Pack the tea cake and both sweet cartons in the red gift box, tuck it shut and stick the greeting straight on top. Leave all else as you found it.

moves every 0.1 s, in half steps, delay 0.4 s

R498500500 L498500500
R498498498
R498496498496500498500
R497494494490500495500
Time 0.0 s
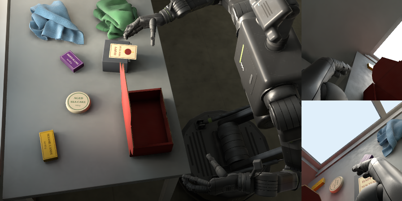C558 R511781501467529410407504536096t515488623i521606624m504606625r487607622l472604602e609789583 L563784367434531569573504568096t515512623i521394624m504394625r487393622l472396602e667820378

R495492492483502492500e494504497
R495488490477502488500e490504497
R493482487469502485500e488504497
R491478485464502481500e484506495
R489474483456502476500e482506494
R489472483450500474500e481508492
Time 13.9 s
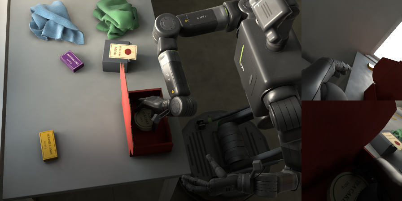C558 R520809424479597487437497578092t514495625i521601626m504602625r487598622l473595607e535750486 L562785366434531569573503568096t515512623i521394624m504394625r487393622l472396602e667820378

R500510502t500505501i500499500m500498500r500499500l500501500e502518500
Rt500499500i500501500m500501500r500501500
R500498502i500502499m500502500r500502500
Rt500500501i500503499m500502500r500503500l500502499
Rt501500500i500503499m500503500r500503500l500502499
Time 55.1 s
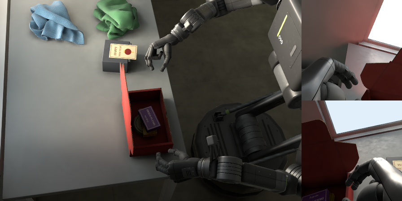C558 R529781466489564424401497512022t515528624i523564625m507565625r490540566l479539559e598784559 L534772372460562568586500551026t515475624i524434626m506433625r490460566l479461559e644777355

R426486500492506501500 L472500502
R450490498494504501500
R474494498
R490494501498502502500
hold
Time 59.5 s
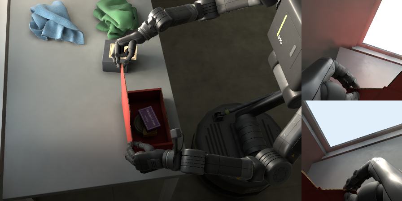C558 R495774462482557420402500522000t515539624i523552625m507555625r490540561l479539555e583776543 L508774380457557570585500552000t515460624i523447624m506445626r490460561l479461555e623775366

R520498496500542500500m499492496r499501499l500501499 L519498514500458500500
R525498494500542500500e504512456 L521498516500458500500t503489496m499510495r500499499
R529496490500542500500e491496469 L522498520500458502500
R533496487500538500500i499495498m499490495r500501499l500501499e484486477 L526500526502462504500r499499499l500499499
R538498479500532500500e491490467 L529500535503468506500
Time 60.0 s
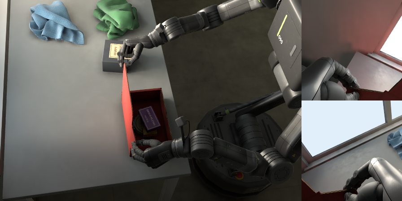C558 R498774462461557428412500547000t514539624i523551625m507556626r491540558l479539553e587782536 L511774381440557556568500573000t514460624i523448624m507444626r490459558l479460552e628782370

R542500474500522500500e499500462 L532502543505478508500
R547502468500514500500t504510497i498493498r500502499l500501500e507508460 L534506547505484510500r500498499
R547506466500510500500e511510465 L534510547505490512500
R547512466 L534514547505496514500
R547518470500502498500t501511496i498491496m499495498 L534520543507498517500i498507498m499506498
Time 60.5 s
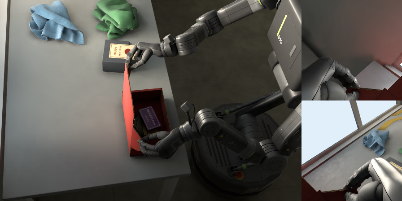C558 R504774460438557446434500575000t514541624i524552626m507556626r490542556l478541551e587782528 L517774385422554532538500592000t515459624i524447625m507444626r490458556l478459551e630792382

R544524476 L535528541507500517500
R542532481t500513495i498491496m499498499 L533534533507502517500t500488496i499506498m499504498
R541538487i498491497m500499500 L534540527507504517500
R539544491 L532548521507504517500e571522520
R535546495 L531552519507504515500e569518520
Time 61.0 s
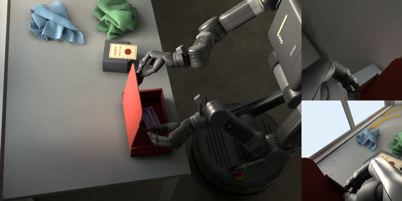C558 R515776454434557451440500580000t516538625i524554626m506552624r490543556l478542551e590785521 L525777394414542528531500595000t517461624i524446625m506447625r490457556l478459551e638800392

R528550498 L527554514507504515500e565512514
R524552502 L523556510505504514500e560506505
R520550504 L520554506505504512500e550502502
R514546505t498513495m500499499 L516550503505504508500e540502501
R508534503 L508536505504504504500t501488496i497509497m500507497e524500500
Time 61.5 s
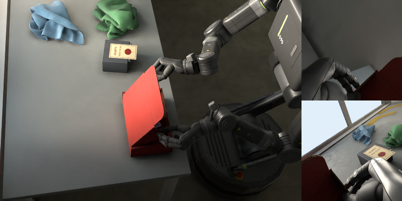C558 R525785453433556451441500581001t517538625i525556627m506552624r490543556l478542551e596791522 L534785398408527529530500595002t516461625i525443626m506445625r490457556l478459551e655806398

L502520504e510500497
Le503498494
Li498510496
hold
Rt501509497i498492497m500499500
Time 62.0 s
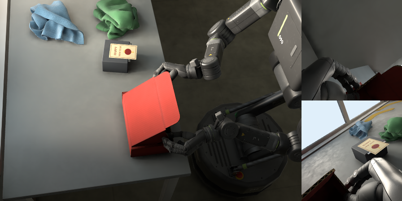C558 R529794455434557451441500580001t515538624i525556627m507552624r490543556l478542551e601795526 L539794398406517531531500595002t514461624i524444626m506444626r490457556l478459551e666807400

Rt500503499i499498499m500499500 Li498508497
Rt500499500i500501500m500501500
Rt500499500i500501500m500502500
Rt500498500i500502500m500503500 Lt503488496i498509496
Rt500498500i500502500m500503500
Rt500494500i500507499m500506500r500499502l500499501
Rt500493500i500509499m500508501r500498504l501498503
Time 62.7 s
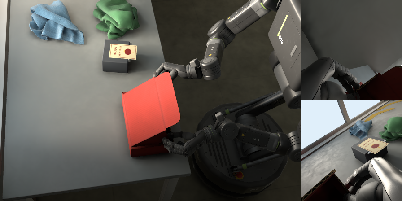C558 R529794455434557451440500580003t515537625i524557627m507553624r490543556l478542551e602795526 L539795398406517531531500595002t514461624i524445625m506445626r490457556l478459551e667807400

Rt500495500i499508498m500507501r500496505l501498506
Ri499502499r500498506l500500504 L497504506
Ri499498500r500500504l500500502
Ri500497500r500501503l500500502
R504498502r500500502
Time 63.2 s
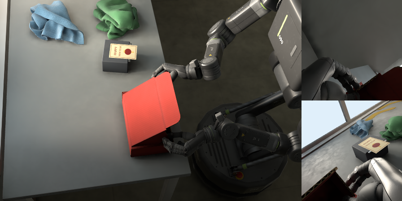C558 R529795454435557450440500580016t515531625i525564626m507560625r490542558l478541552e602795526 L539795398406517531531500595001t515462624i524445625m506445625r490457556l478459551e667807400

R516492505i500499500r500500502
R529486509500498500500r500500502l501500501e505504510
R541478514502498500500e505504516
R545466518506494501500
R542448530514488503500l500499501
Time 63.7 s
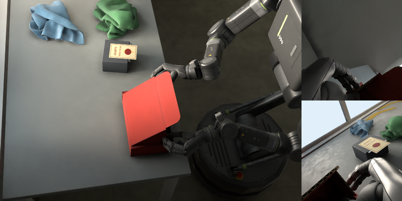C558 R529795454435558450439500580021t515529625i524565625m507564625r490541564l478540557e602795526 L538795398406517531531500595001t515462624i524445625m506445625r490457556l478459551e666807400

R535434537522482506500
R527422534528478506500e465470535
R519418518530476507500t500497500i500503500m500504500e452462520
R505416490530476507500t500492500i500508500m500509500e440454493 Lt504488496i497510496
R493422463530474507500t500488500i500512500m500513500
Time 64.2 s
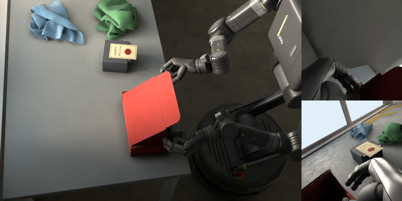C558 R537789457436559450437498578020t515529625i524565625m507564625r490540566l479540559e602795531 L538795398406517531531500595001t515462625i524445625m506445625r490457556l478459551e666807400

R485424442530474507500
R480428432532474507500
R480438428532476507500e447438443
R480454426530476507500e456440450
R482470424530474507500
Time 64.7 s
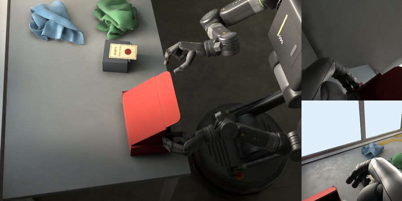C558 R542769459443568454423475559035t515522625i524572626m507572625r490540566l479539559e591786532 L538795398406517531532500595001t515462625i524446625m506445625r490457556l478459551e666807400

R482486424530474507500
R485502422530474507500
R485514422528476506500
R488520427526476506500e491472465
R490520435524478506500e493474469
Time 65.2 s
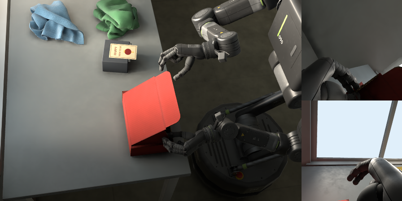C558 R537756442448576461415458532046t515517625i524577625m507578625r490540566l479539559e579772519 L538795398407517531532500595001t516462625i524446625m506445625r490457556l478459551e666807400

R492516453518484506500e496480478
R495510469512490503500 Lt502487496i498509497
R497506488
hold
hold
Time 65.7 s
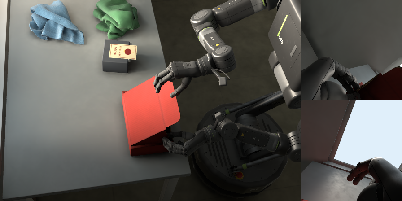C558 R534759424451582470413450505046t515517625i524577625m507578625r490540566l479539559e576764509 L538795398407517531532500595001t516462625i523446625m506445625r490457556l478459551e666807400

hold
R500498502
hold
R498498502
hold
hold
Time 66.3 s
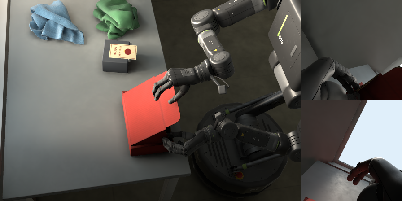C558 R533761419451583473414449496046t515517625i524577625m507578625r490540566l479539559e576763507 L538795398407517531532500595001t516462625i524446625m506445625r490457556l478459551e666807400

hold
R510508505
R517518510500498502500
R523530510502496502500
R523534508506494503500 Lt501487496i498509496m500505498
R524536504510492501500
R520540502512490501500
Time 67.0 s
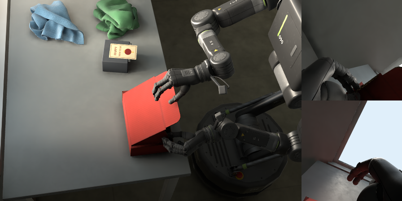C558 R534762419451583473414448496046t515517625i524577625m507578625r490540566l479539559e576763507 L538795398407517531532499595001t516462625i523446625m506445625r490457556l478459551e666807400

R514544499514488503500t499496500e501508512
R506548497516488503500t499494500e499504512 Lt504486496
R496550496516488503500t499492501e497502510
R488548495516488503500t498490501
R486542497514490503500t499490501
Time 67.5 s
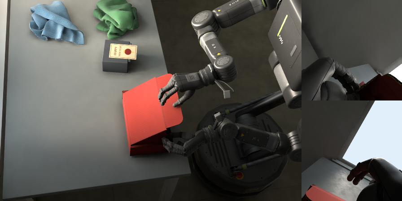C558 R539770420451584475416447487041t516521624i524577625m507578625r490540566l479539559e578767510 L538796398407518531532499595001t514463625i523447625m507446625r490457556l478459551e667807400

R486532497512492503500t499490501
R490522499t499490501
Rt499491501 Lt505486495
Rt500495500
hold
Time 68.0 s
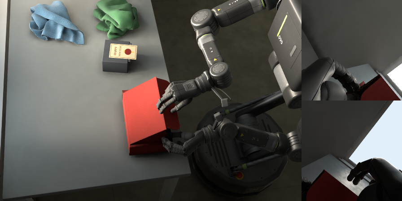C558 R538780418451585480419447473043t515519624i524577625m507578625r490540566l479539559e577768513 L538796398407518531532499595001t513463625i523447625m507446625r490457556l478459551e666807400

Rt500500499
Rt500501500 Lt503493498i499504498m500502499
Rt500503500 Lt499500500i500501500m500500501
Rt500503500 Lt500501500i500499500m500499500
Rt500503500 Lt500501500i500499500m500498500
Rt500504500 Lt500502500i500498500m500497500
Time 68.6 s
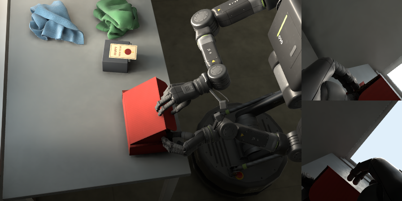C558 R537782418451585482420448471052t514510624i524577625m507578625r490540566l479539559e577768513 L538796398407517531532499595001t514463625i523447625m507446625r490457556l478459551e666807400

Rt500504500 Lt500502500i500497500m500497500
Rt500505500 Lt501507500i500491500m500492500r500502504l500501503
Lt501505499i500493500
Rt500504500 Lr500502507l501502506
Lr500500504l501501504
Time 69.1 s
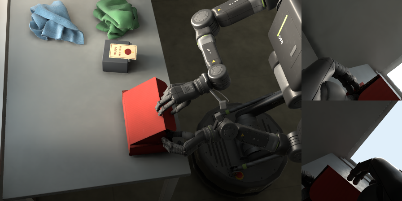C558 R537782418451585482420448471050t515513624i524577625m507578625r490540566l479539559e577768513 L538795398407517532532499595005t514465625i523445625m507444626r490457556l478459551e666807400

Lr500500504l500500503
Ll500500502
L508498503r500500502
L522496504500502500500l501500502
L530494501498506500500t500496500i500504500m500506499r500501502
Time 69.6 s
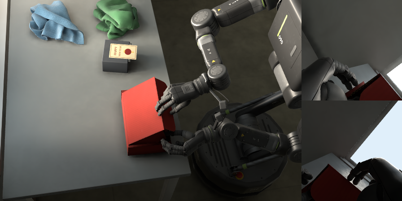C558 R537782418451585482420448471047t515516624i524578626m507578625r490540566l479539559e577768513 L538796398407518532532499595019t515470624i524437625m507436626r490459562l479461556e666807400

L531494491496512496500
Rt499503500i500499500 L518494475493518489500t500496500i500504500m500505500
L500494458489524485500t500497500i500504500m500504500e496442355
L482492448488530481500t500497500i500504500m500504500e476418339
L468492449488530479500t500497500i500504500m500505500e459404348
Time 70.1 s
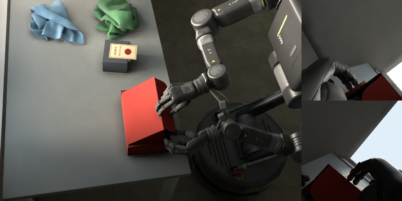C558 R537782418451585482420448471047t515516624i524578626m507578625r490540566l479539559e577768513 L541795399407518533533499594019t515470624i524437625m507436626r490459565l479461559e670807398

Ri500498500 L455488462488530479500t500496500i500505500m500505500
R498500504500498500500 L442484475486530479500t500496500i500505500m500504500
R498500504 L429480486486530479500t500496500i500505500
Ri500498499 L414478497486530479500t500496500i500503500
L407480510486530479500t500496500
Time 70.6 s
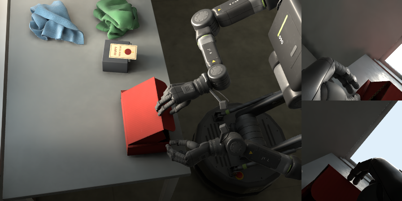C558 R537782418451585482420448471046t515517625i524578626m507578625r490540566l479539559e577768513 L541795389419532549552501585005t515464624i524444625m507445625r490460566l479460559e668792367

Rt499502499 L404482522486530479500t500496499i499503499m499503499
L404488540486530479500t502485494i498508497m499508496r500500498l500500498
L407496556488530479500t501492497i499504498m499505498r500500497l501500497
L418504569488528481500t500497499i499502499m500502499r500500497
Rt499502500i500498500 L433510575489524483500r500500497l500500498
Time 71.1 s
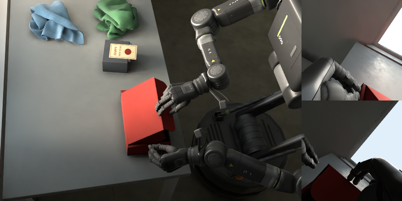C558 R537782418451585481420448470046t515517625i524577625m507578625r490540566l479539559e577768513 L524792387441551562572499569000t515460625i524449626m507449625r490460566l479460559e645769350

L452512566491518487500r500500497l500500498
L470510550493512491500r500499498
L485504531496506496500l500499499
Ri499498501 L495500516
hold
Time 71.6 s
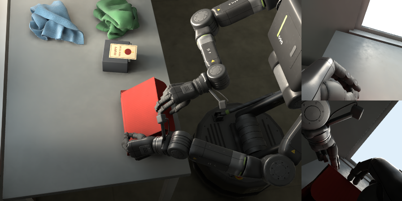C558 R537782418451585481420448470046t515516624i524577625m507578625r490540566l479539559e577768513 L503793399467566567586492550000t515459624i523450625m507450625r490460563l479460556e617759359

hold
hold
Rt499502501 L512508501
L520516502498500500500e515504487
Ri500499499 L526522502e519504484
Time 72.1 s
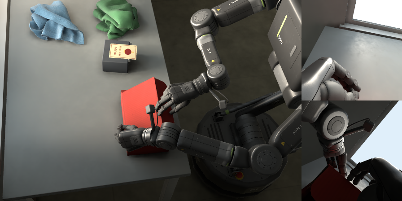C558 R537782418451585481420448470046t515517624i524577626m507578625r490540566l479539559e577768513 L499795406474569567588489545000t515459624i523450625m507450625r490459561l479459555e610758365

R500500502500502502500t500504500i500498499m500497500 L524518504
R498506502499504506500t500507498i500496499 L516512503
R496510502497504510500t501510498i500495499m500497499r500500498l500501499
R492516501492502517500r500500497l500501498 L506506503t502485494i498508497m498509496
R490518503490500525500i500496500m500499499 Lt503474487i496514494m498515492r500499499
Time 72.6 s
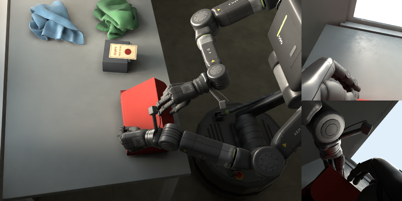C558 R537782418451585481420448470046t515516625i523577626m507578625r490540566l479539559e577768513 L501797406473570567588490546000t515459624i523450625m507450625r490459561l479459555e612759363

R490520503489496529500m500499500r500500498l501500498 Lt505469483i495517492m498518489r500499498l500500498
R490518503489492533500t500507499i500496500e506516527 L506510501498502498500r500499497
R492516503487488533500t500508499i500495500m500498500r500501498l500500498e505514531 L508510501t506473485i498518491m499518489l500499498
R496518504485486533500t500509499m500497500e507514531 Li495515492r499499498l500499498
R500522504487486529500t500510498i499494499m500497499r500501498l500501498 L508510501r499499498
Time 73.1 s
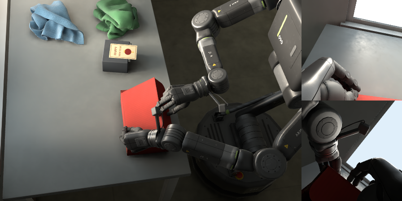C558 R535784418442579479426439474038t515521624i524574625m507574624r490540564l478540558e579771514 L503798407473569567588491546000t514455623i522450625m506448626r490459561l479459555e613759362

R506530504490488523500t501511498i499492499m500496499r500500497l501501498 L508510503
R512532503495490514500t501507499i499494499m500498500l501501498 L510510503t504481490i496510495m498515491r500499498l500499498
R514532503t500503500i500496500m500500501r499501497l500501498 L510512503t503490495i498505498m498510495r500499498
R514528503500500500500t499500500m500502501 L510512503t502499498i499502499m498506497r500499498l500499498
R510522503502504496500t500499500i500498500r499500500l500499500 Lt502505501i501499501m499503499r500499498
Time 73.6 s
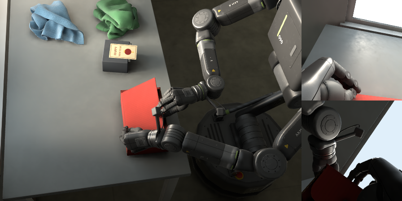C558 R534787418427560467445420476034t515524624i524573625m507572624r490541561l478540555e580774520 L503798407473569567589491545000t514452622i523453624m507448626r490458557l478458552e614759362

R506512501m500502500r500499502l501499502 L510514499t501505501r500500501l501501502
Rt499499500i500499499r500499503l501499503 Lr500501504l501502503
Rr500500503 L508514501r500502505l501502504
Rt499499500i500499500r500500503l500499502 Lm499505498l501501503
Rl500499502 Lr500501502
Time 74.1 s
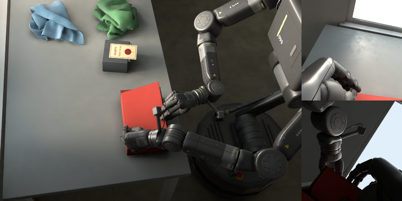C558 R537794419425554462451416476032t516525624i524571626m507571625r490542558l478541553e583778521 L504798407472569567589492545000t514454621i524451625m505446627r490456554l478457549e614760362

R498500502502500496500i500499500m500501500r500499502 Lt503487495i498507497m499511494l500500501
R500500502505502490500l501500501 Lt505475488i496513494m498517490
R500498500508504483500r500500502l501500501 L506512501t505475487i495513494m498519490r500499497l500499498
R504496500510506477500 L506508503t503486493i496506497m497514493
R504498500513506471500l500500501e489484487 L504502504t501495497i498501499m496509496
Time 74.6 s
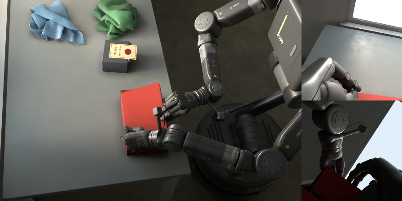C558 R537795419425555463450417476034t516523624i524571625m507573625r490541562l478539556e584779521 L504798407472569567589492545000t514457622i525450626m506446627r490458559l479459554e614760362

R506504501515506467500 L506502503t501504501i499497501m499505498r500499498l500499498
R508514501515504471500t500503500m500499500r500500499 L506494503t501508502i500498501m503500500
R514532503512502475500i500498500l500500499 L504480502i500499501r500500501l501501501
R516540503508500483500t500498500i500501500r500500502l500500501 L502470500r500501502
R512538503505500488500r500500502 L502472496r500501503l501501503
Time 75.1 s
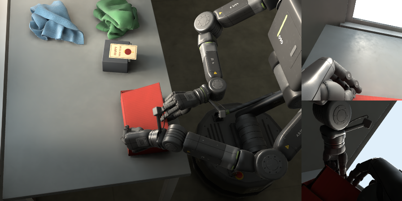C558 R538795419434569470437427472036t515522624i524572625m507574625r490541565l479539558e583777520 L504798407473569567589491545000t515450620i525453624m503451624r490458557l478458552e614759362

R508530503 L503480492t499505501m500499500r500501502l500501502
R506524503e502504498 L503482490r500501502
R504518502m499498500 L503486492m500499501l500500501
Rm499497500
R500502502500500498500
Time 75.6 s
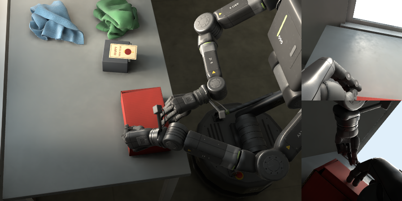C558 R541803419447582478424443468037t515522624i524573625m507574625r490541566l478539559e583778518 L505794406474570567589490545000t516453620i526450626m506451625r490458558l479459553e614758360

Rm500496500 L500498502500498500500i500499500
hold
Rm500495500
R502500502 L504498500t500504501
R504486502m500494499 L516496499500504504500
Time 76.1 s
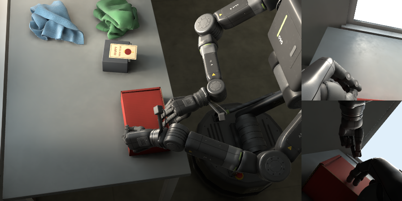C558 R541806419448582478424443468038t515521624i524573625m506575625r490541566l478539559e583778518 L505792404474570567589490545000t516454620i526450626m505451625r490459560l478460554e615757359

R510468505t500501500i500498500m500497499 L530494499497510506500t499504501
R513442513498502502500t500503500i500496500m500500499 L548494500497514510500
R516432527497504506500i500496500m500503500e487484517 L560492503497516512500i501498501
R509450561497510516500t500503500i500497500e492494542 L554494503499514512500
R500476594494518524500t500501500i499500500m500498500e504508567 L540494501499512510500
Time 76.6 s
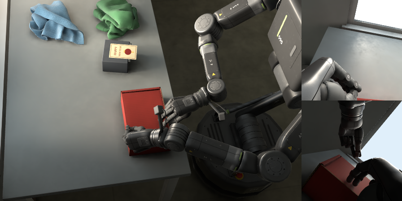C558 R541806419448583478424444468038t515521624i524573625m506575626r490541566l478539559e583778518 L505792404473570567588490546000t515456620i525451625m505452625r490459560l478459554e616757359

R492498614492522527500t500506499i499498499m500494499r500500498l501500498e515518582 L522496502
R488502619492522527500t500501500i500499500m500496500r500499500l501500500e519514586
R484504617494520522500t500502500i500498500m500499500e519508584 Lt500495499i498504499m499503499
R478504617497520516500t500508499i500495500m500498500r500500498l500500499e517502584 Lt501489495i497507497m499506496r500499499l501500499
R472506614497520510500t500499500i500501500m500500501r500500501l500500501e517494582 Lt499508502i500499501m500498501r500501506l501501505
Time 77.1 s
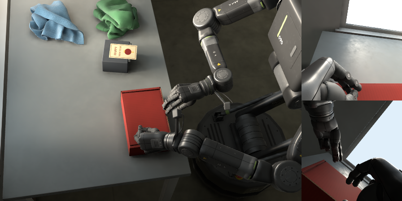C558 R543794430440577480427437474032t515524624i524569625m506573625r490541566l478539559e582777526 L517791404475568568594500535000t515457620i526449626m506450625r490459560l478459554e626758352

R466506614497518506500t500505499i500498499m500496499r500501499l500500499e517486580 Lt499509502
R460508613498518504500t500495501i501503500m500500501r500500502l500500501e517480578
R456512611500518502500m500501500r500500501e518480572 Lt500504501i500499500m501499500
R453516606500516498500e518478566 Lt500502501i499500500
R449520602500516496500i500501501e517476560
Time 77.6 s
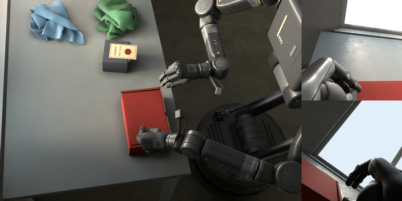C558 R539795456426566487435425488021t515530623i523565625m506568625r490540564l479539558e586778547 L518791404475568569594500534000t515456620i525451625m504452625r490458560l479460554e627758351

R450522596500514496500e516476552 Lt500502501
R452522586500512496500e515480541 Lt501498499i499504499m500504498r500500499
R464516565500510496500e510484529 Lt502490497i498507497m500507496r500500497l500500497
R476512544500508498500 Lt502486495i497508496m499508495
R490504521 Lt502488497r500500497
